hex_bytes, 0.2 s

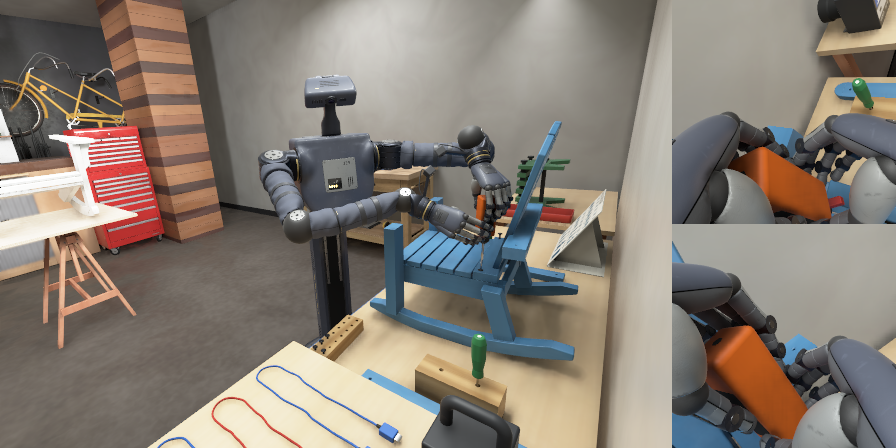R 376 305 853, 89 43 13, 14 0 -99, 37, tips 14 22 124, 21 75 126, 4 74 126, -13 68 122, -28 69 109. L 379 270 850, 0 100 -2, -16 1 99, 37, tips 11 -20 124, 22 -70 126, 5 -74 126, -13 -66 121, -28 -68 109. Base. Camera 664, -2 30 95, 100 7 0

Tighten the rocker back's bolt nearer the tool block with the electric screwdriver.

8008008008127F77F5C467FF7F27FF80080080080080080080C7D67F68008008007FB7FF7FE7FE80C802C598018118088008008007FE7F4801800800800800800800800800800
